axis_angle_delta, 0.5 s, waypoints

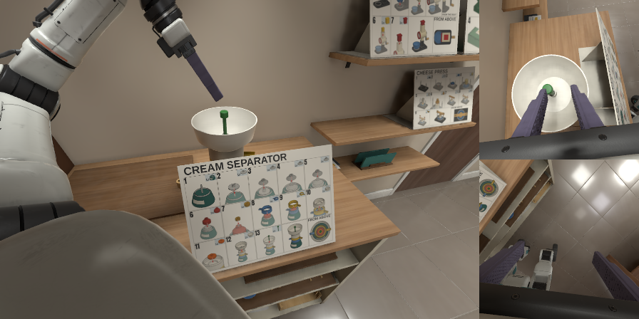R 397 -188 294, -1 0 -100, 0 -100 0, 128. L 441 441 390, 43 -23 -87, -50 -87 -2, 44. Base. Head 43 38. Camera 133 59 537, 57 54 -61, 69 -73 0

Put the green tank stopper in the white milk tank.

right position: -0.1 -0.1 0.0; rotation: 0.39 -0.90 -0.20 0.5
left position: -0.9 -0.5 -0.1; rotation: -0.59 0.80 -0.11 0.6
base: 0.0 0.0 0.0
head: -0.1 0.0
